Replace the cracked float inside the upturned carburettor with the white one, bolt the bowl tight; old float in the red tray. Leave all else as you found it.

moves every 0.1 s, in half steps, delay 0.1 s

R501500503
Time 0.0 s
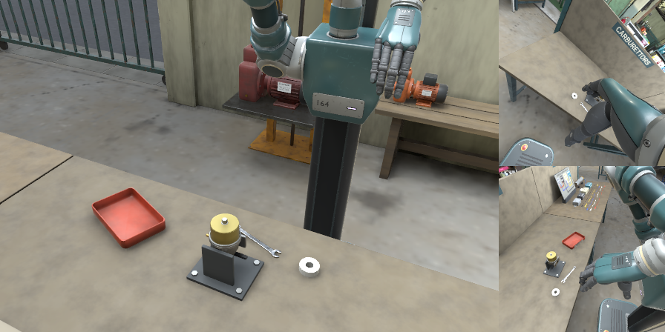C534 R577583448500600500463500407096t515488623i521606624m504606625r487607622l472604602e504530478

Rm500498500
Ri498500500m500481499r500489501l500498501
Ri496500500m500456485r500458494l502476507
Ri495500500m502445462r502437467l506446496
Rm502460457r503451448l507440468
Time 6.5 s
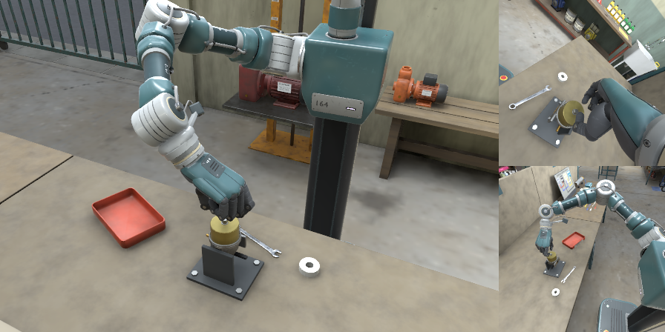C534 R491632401500600500594500467010t518529606i518564608m506544574r490540566l479539559e456567484

hold
R503498503
hold
hold
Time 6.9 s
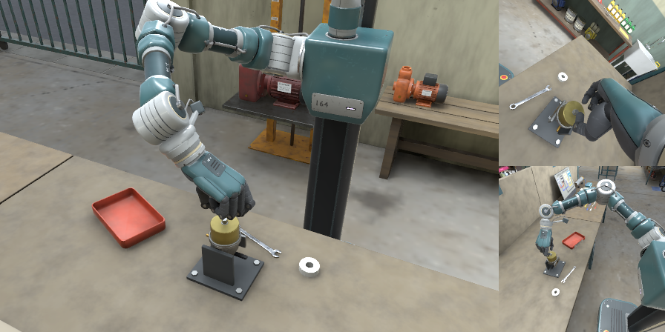C534 R491632402500600500594500467010t518529606i518564608m506544574r490540566l479539559e456567485

hold
R502502501
R499506502
R499510502
R499512502
R502512501
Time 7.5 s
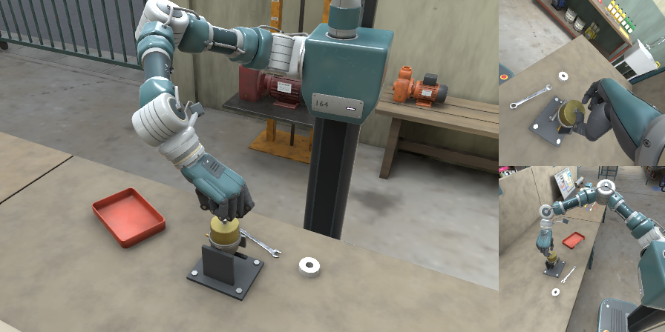C534 R490633402500600500594500467010t518529606i518564608m506544574r490540566l479539559e456567484

R502512501
R504510501
R504510501
R503508503
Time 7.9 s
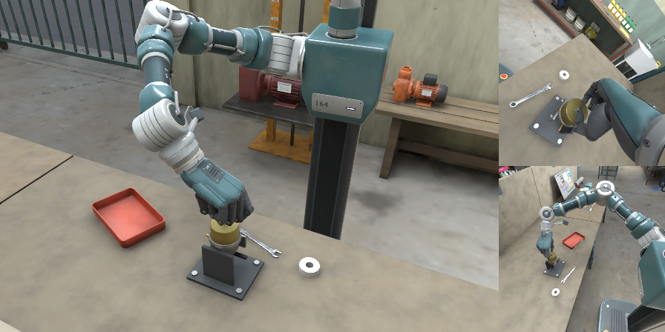C534 R490636402500600500594500467010t518529606i518564608m506544574r490540566l479539559e456569484

R501506503
R502504501
R502504501
R504504501
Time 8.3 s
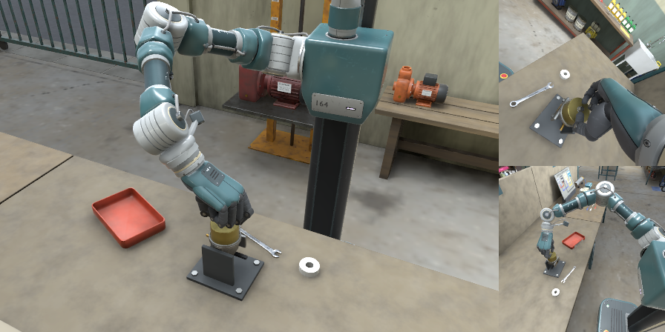C534 R490637402500600500594500467010t518529606i518564608m506544574r490540566l479539559e455569484

R504504501
R504504501
R502504501
hold
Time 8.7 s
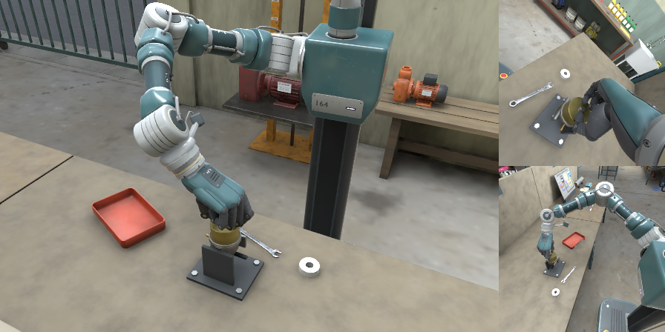C534 R490638402500600500594500467010t518529606i518564608m506544574r490540566l479539559e455570484

R502502501
R504504501
R503506503
R501498503
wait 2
